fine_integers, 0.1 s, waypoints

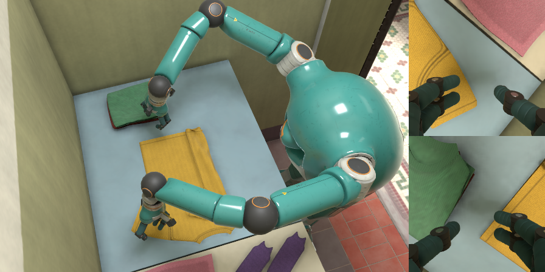R 589 -250 95, 15 -20 -97, -59 77 -25, 41, tips 0 -29 146, 12 29 147, -12 29 147. L 670 172 94, 18 15 -97, 78 59 24, 41, tips 0 30 145, 12 -28 147, -12 -28 147. Base. Camera 598 665 1340, -12 -53 -84, -97 23 -2
58856,-25016,9455,-9700,28795,-3679,4091,0,-2938,14557,1151,2874,14691,-1152,2852,14653,66999,17208,9381,13492,27151,3351,4080,0,2958,14541,1152,-2835,14665,-1152,-2827,14658,0,0,0

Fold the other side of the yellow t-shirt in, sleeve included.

59314,-24371,9348,-10918,28557,-3339,2895,0,-1838,14257,1151,1974,14491,-1151,1952,14453,66971,16361,9275,14860,26576,3037,2902,0,1859,14241,1152,-1935,14465,-1152,-1927,14458,13,0,1
